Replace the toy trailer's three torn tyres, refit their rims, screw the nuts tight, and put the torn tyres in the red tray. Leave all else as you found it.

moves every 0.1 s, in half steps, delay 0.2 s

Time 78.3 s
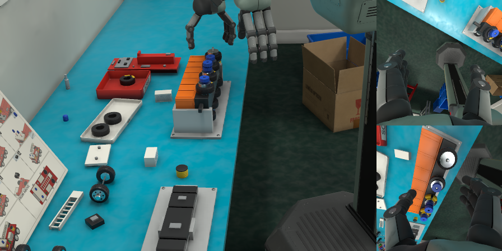C529 R506656644500600500590500543088t500443646i523550647m500548647r477549647e511555710 L529626560501600500476500597126t500576645i523426647m500426647r477426647e592542521

R495500443498446501500t500509499i500489500m500489500r500489500
R498500459500458500500t500510500i500488500m500488500r500488500
R499500474500472500500t500510500i500488500m500488500r500488500
R500498487498486501500t500510500i500489500m500495500r500490500
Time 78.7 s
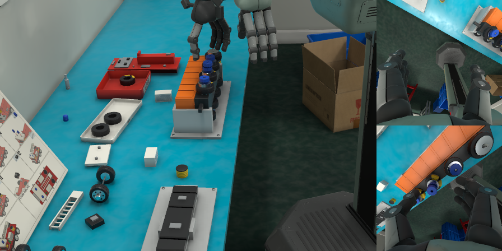C529 R504656629500600500562499578066t500452645i523538647m500535646r477537646e510554696 L530625560501600500476500597126t500576645i523426647m500426647r477426647e592541521

R501498497t500510500i500495500m500495500r500495500
Rt500511500i500496500r500497500
Rt500512500
Rt500502500i500497500r500498500
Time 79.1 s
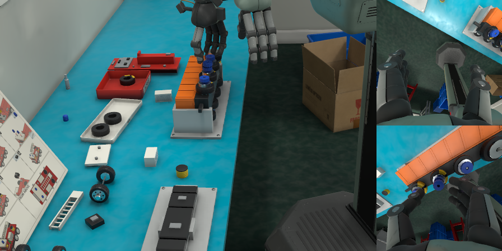C529 R504656626500600500555500584047t500462645i523527647m500527646r477526646e511554695 L530626560501600500476500597126t500576645i523426647m500426647r477426647e592541521

Rt500506498i500495499m500496499r500496499
Rt500502500i500499500m500499500r500500501
Rt500503500r500500501
Rt500507499i500498500m500498500r500498500
